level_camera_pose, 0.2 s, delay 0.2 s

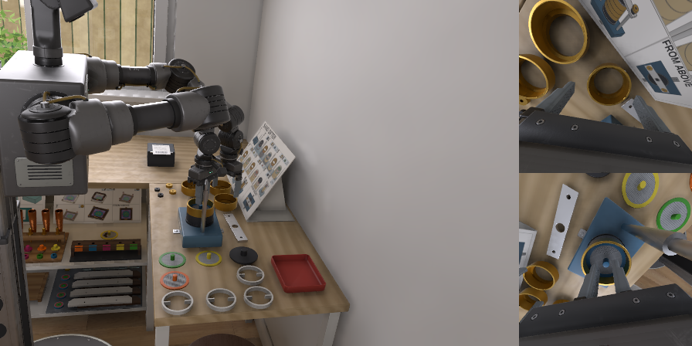R -110 669 1295, 0 100 0, -50 0 -86, 24. L -42 720 1505, 0 100 0, 76 0 -65, 105. Base. Camera 1556, 5 39 92, 99 -13 0
R472667574500600500450500414024 L490680626500600500576500435105 B500500500

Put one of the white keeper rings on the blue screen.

R486653567500600500459500409024
